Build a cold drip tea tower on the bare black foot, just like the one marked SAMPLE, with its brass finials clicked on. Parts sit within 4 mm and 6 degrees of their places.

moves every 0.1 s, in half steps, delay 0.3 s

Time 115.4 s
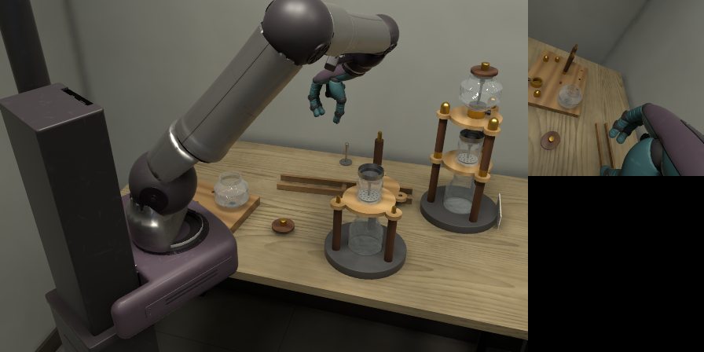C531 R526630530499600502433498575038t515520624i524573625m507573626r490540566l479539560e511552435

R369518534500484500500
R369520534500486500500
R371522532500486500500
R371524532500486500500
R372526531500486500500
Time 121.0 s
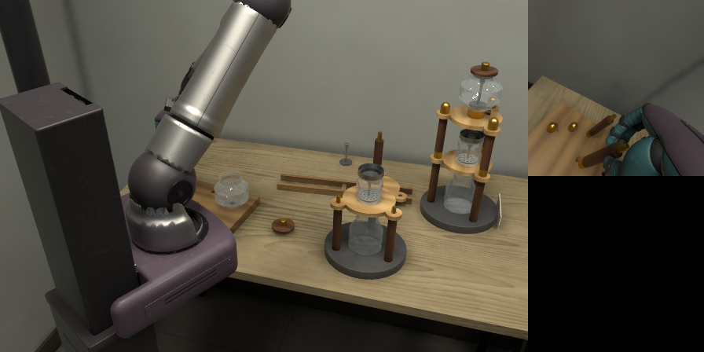C531 R442658552500600500415500552012t515532624i524559625m506559626r490543556l478541551e501553477

R601428447500514500500
R604434444500516500500e479470390
R607436444500516500500
R610440445500516500500
R610442445500516500500
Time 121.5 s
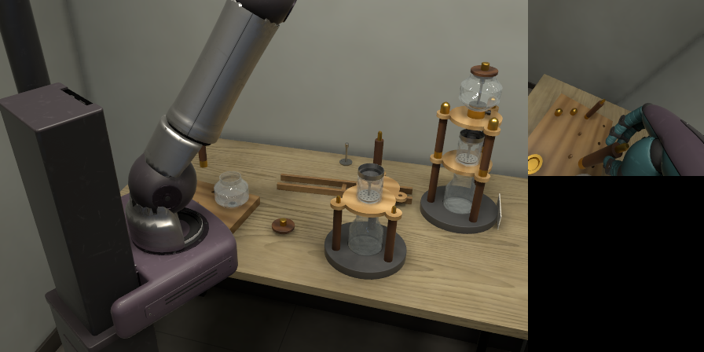C531 R463641541500600501421500561012t515532624i524559625m506559626r490543556l478541551e500545451

R612446443500518500500
R612448443500518500500
R613452442502518499500t499514496l500501500
R615454441502518499500
R616458439500518500500
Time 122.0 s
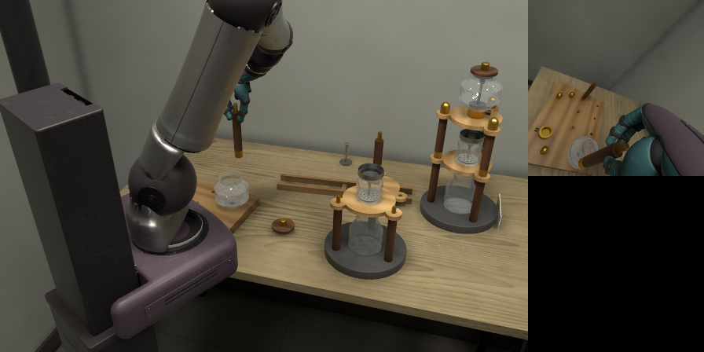C531 R487628529500600502429499571012t515532623i524559625m506559626r490543556l478541551e493541432

R616460442500518500500
R617464441499518498500
R617466441499518498500e502506477
R616472439500518500500
R617476441500518500500
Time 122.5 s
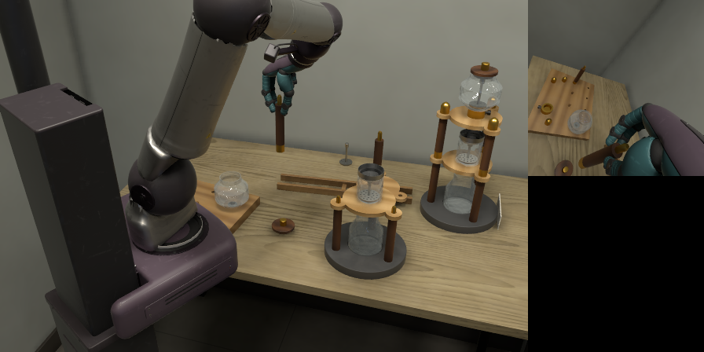C531 R515619516501600503441498581012t515532624i524559625m506559626r490543556l478542551e491542422

R619482440502516499500
R621488438500516497500
R621496438500514500500
R619506440500514500500
R616524442500514500500
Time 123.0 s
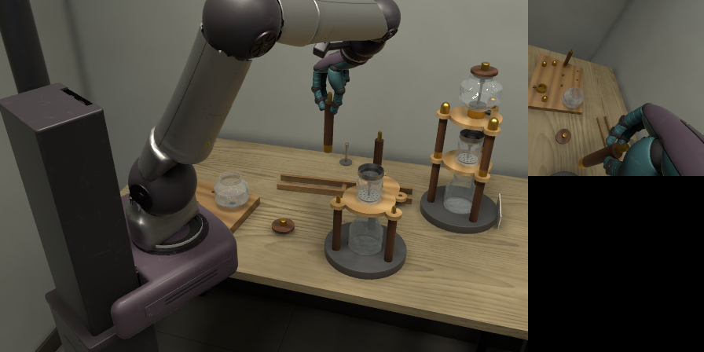C531 R538615504502600503450498587012t515532624i524559625m506559626r490543556l478542551e496546417

R607542444499514498500
R589568454500512497500
R566584466500508497500
R537584479
R517570489
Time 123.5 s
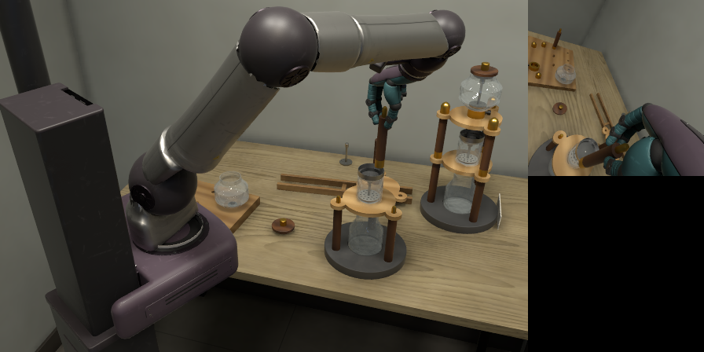C531 R563621492502600503460498592012t515532624i524559625m506559626r490543556l478542551e508555414

R503556497
R497544500
R497528500
hold
R497502500500502500500
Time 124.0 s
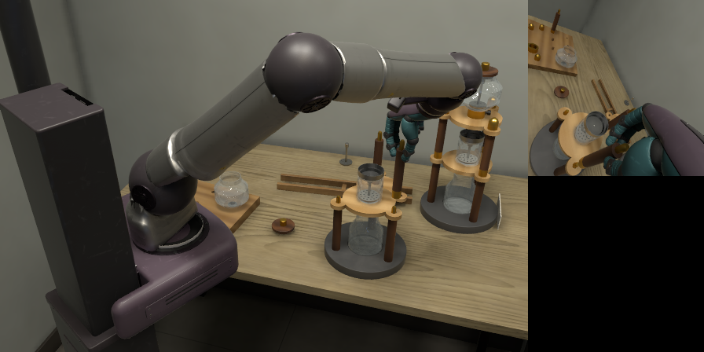C531 R568637489502600503461498592012t515532624i524559625m506559626r490543556l478542551e514562412

R497498500
hold
R497498500
R497504500
R494512499
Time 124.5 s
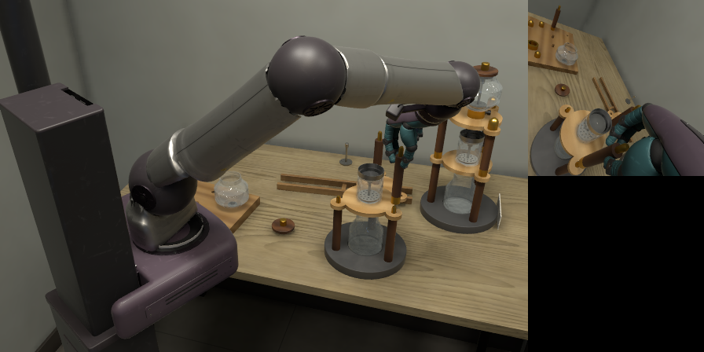C531 R568638489502600503462498593012t515532624i524559625m506559626r490543556l478542551e514562412

R496516498
R496518498
R497516500
R497518500
R497518500
R497518500
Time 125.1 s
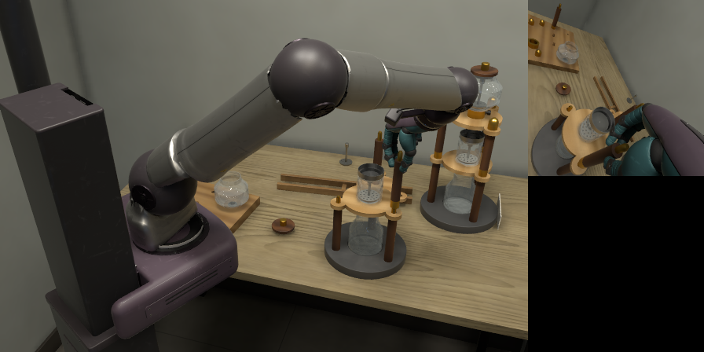C531 R568642489502600503462498593012t515532624i524559625m506559626r490543556l478542551e515563412

R497512500
hold
hold
Rt500511497i499496499m500493497
Rt500504499i500499500m500497499
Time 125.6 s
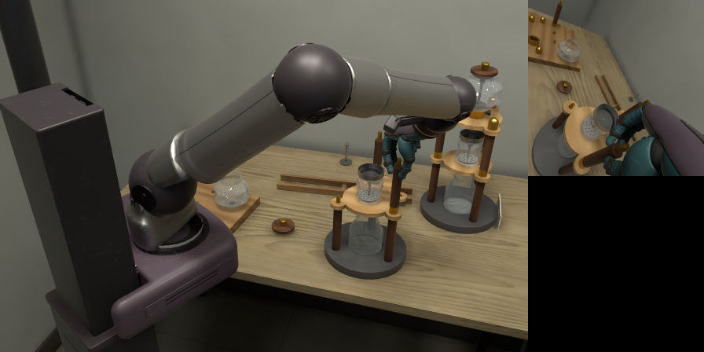C531 R568645489502600503462498593013t515531624i524559625m506560626r490543556l478542551e516564412

Rt500499500i500501500m500501500
Rt500497500i500503500m500503500
Rt500495500i500505500m500505500
Rt500492500i500510500m500511499r500498504l501498503
R497500500t500495500i500508500m500508499r500499504l500499503
Rm500504500r500498507l500499504
R499494498t501500500
R499472498r500500503l501498504
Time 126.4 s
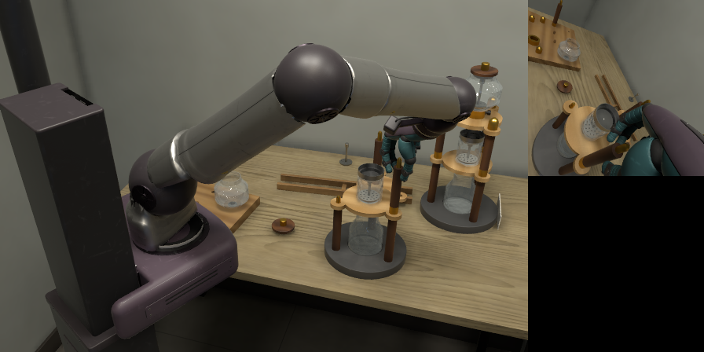C531 R568645489502600503462498593030t514524624i524568625m506570625r490541559l478541553e516564412

R497446500r500500502
R496428501r500500502l501499503
R490426503t500497501i500503501m500503500
R470440514500498500500r500500501
R444456526500496500500t500497500
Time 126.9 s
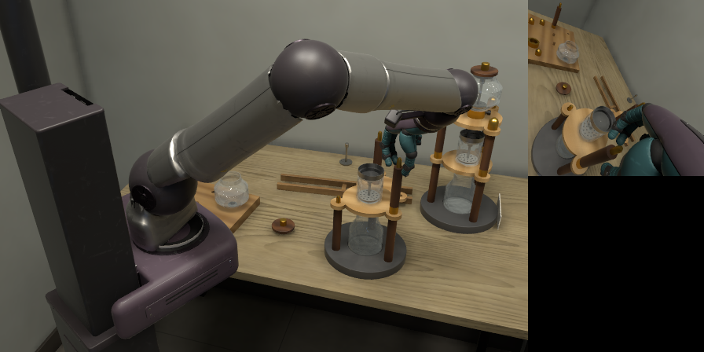C531 R568638489502600503462498592031t515524624i524570625m506570625r490540565l478539558e514562412

R412472542500492500500m500501500
R393484550498490501500
R383492556498488501500
R380498559500488500500
R377502559500488500500e465472511
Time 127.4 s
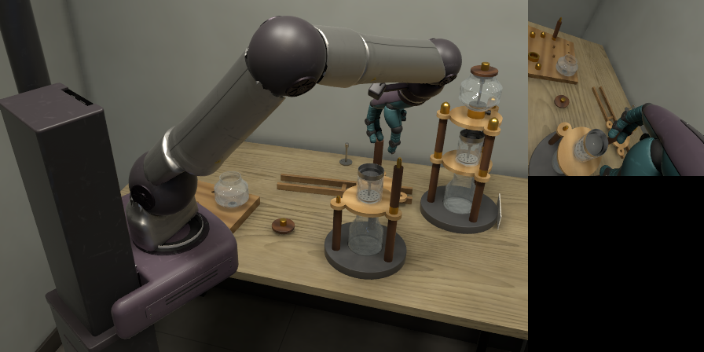C531 R555629495502600503459498591038t515520624i524573626m506573625r490540566l479539559e506554414

R378504557500488500500e470476514
R378506557500486503500e474478519
R378508557500484503500e478478526
R378510557500484500500e483482530
R378510557500484500500e487484532
